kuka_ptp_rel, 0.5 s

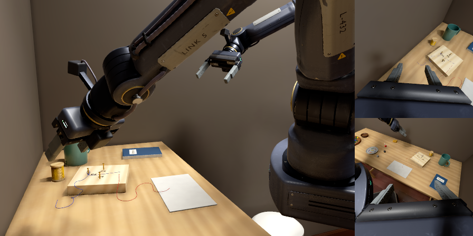R joints 5 1 0 114 36 55 74, 410 -138 1102, 28 72 -64, 96 -26 13, 110. L joints 77 26 49 108 18 10 107, 515 430 969, 76 -11 -64, -15 -99 0, 60. Torso joints 513. Camera 95 804 1119, 43 -89 -17, -90 -43 0

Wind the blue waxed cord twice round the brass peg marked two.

L: PTP_REL {A1 3.49, A2 -2.99, A3 3.59, A4 1.21, A5 1.43, A6 3.41, A7 -1.17}
